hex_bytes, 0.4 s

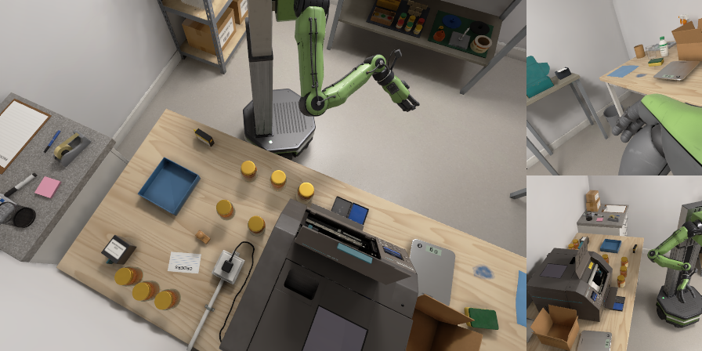R 588 961 708, 77 61 18, 22 1 -98, 74, tips 15 2 125, 21 92 125, 4 91 126, -13 92 122. Base. Camera 1172, -2 94 35, 100 2 0

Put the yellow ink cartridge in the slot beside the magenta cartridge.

7F780B7F78008008003958008008008008008008008008008008008005BB82A615
